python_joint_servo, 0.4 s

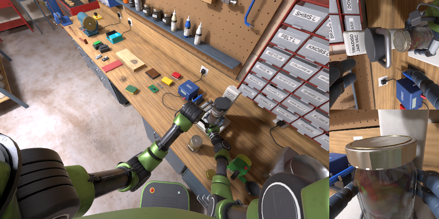R joints 17 -8 79 102 -42 -16, 601 -304 116, 95 -27 -14, -28 -96 0, 69, tips 0 -41 145, 12 45 146, -12 45 146. L joints -43 14 106 -4 -95 -9, 531 -201 289, 63 -65 -44, -21 40 -89, 81, tips 0 49 145, 12 -49 146, -12 -48 147. Torso joints 826. Camera 104 3 919, 55 4 -84, 8 -100 0
right.servo_j([0.301, -0.133, 1.383, 1.777, -0.737, -0.278])
right.gripper.move(0.069)
right.move_thumb(0.000, -0.041, 0.145)
right.move_index(0.012, 0.045, 0.146)
right.move_middle(-0.012, 0.045, 0.146)
left.servo_j([-0.756, 0.248, 1.842, -0.068, -1.660, -0.150])
left.gripper.move(0.081)
left.move_thumb(0.000, 0.049, 0.145)
left.move_index(0.012, -0.049, 0.146)
left.move_middle(-0.012, -0.048, 0.147)
torso.move(0.826)

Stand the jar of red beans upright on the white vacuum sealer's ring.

right.servo_j([0.301, -0.135, 1.385, 1.775, -0.736, -0.276])
right.gripper.move(0.054)
right.move_thumb(0.000, -0.007, 0.135)
right.move_index(0.012, 0.015, 0.141)
right.move_middle(-0.012, 0.015, 0.141)
left.servo_j([-0.810, 0.220, 1.850, -0.019, -1.629, 0.037])
left.gripper.move(0.080)
left.move_thumb(0.000, 0.050, 0.145)
left.move_index(0.012, -0.048, 0.146)
